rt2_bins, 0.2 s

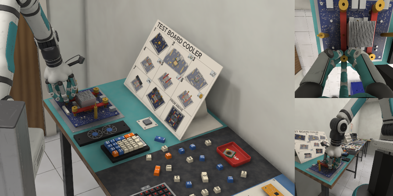R 577 -93 52, 5 -21 -98, -92 36 -12, 19, tips 0 -16 148, 16 -5 148, 10 14 148, -10 15 147, -16 -5 147. Base. Camera -953 -409 1085, 83 1 -56, 3 -100 4

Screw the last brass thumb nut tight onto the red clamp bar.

0 128 128 128 129 124 108 251 128 133 125 125 129 125 124 121 125 132 122 125 131 129 125 128 128 128
